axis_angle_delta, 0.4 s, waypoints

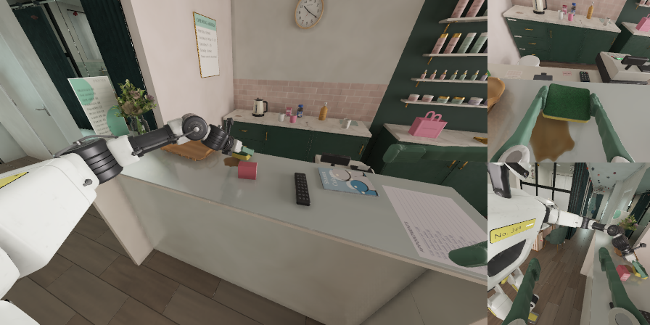R 390 -133 276, -26 94 -22, 89 32 33, 124. L 826 286 44, 80 -11 -58, -14 -99 0, 86. Camera 164 31 422, 79 29 -54, 35 -94 0

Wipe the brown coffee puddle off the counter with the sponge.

right position: 0.0 0.0 0.0
left position: -0.6 0.2 -1.8; gripper: 8.5
